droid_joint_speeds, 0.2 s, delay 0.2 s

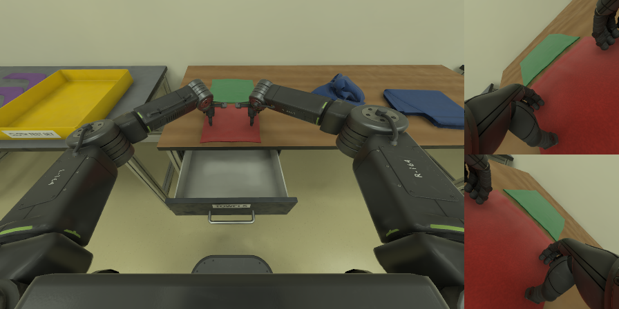R joints 86 20 -95 67 -122 59 -123, 686 -85 822, 0 0 -100, 100 0 0, 53, tips 13 6 105, 18 72 106, 3 72 105, -10 73 102, -23 75 92. L joints 78 21 -80 67 49 -65 52, 687 92 822, 0 0 -100, -100 0 0, 53, tips 12 -7 105, 18 -72 106, 3 -72 105, -10 -72 102, -23 -74 91. Torso joints 606. Base. Head 0 52. Camera 131 0 1269, 62 0 -79, 0 -100 0

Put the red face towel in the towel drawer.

[0.00, -0.01, 0.00, -0.01, 0.01, 0.00, 0.00, 0.34, 0.000, 0.000, 0.000, 0.000, 0.000, 0.000, 0.000, 0.000, 0.000, 0.000, 0.000, 0.000, 0.000, 0.000, 0.000, 0.00, -0.01, 0.00, -0.02, 0.01, 0.00, -0.01, 0.34, 0.000, 0.000, 0.000, 0.000, 0.000, 0.000, 0.000, 0.000, 0.000, 0.000, 0.000, 0.000, 0.000, 0.000, 0.000, 0.000, 0.000, 0.000, 0.00, 0.00, 0.00]
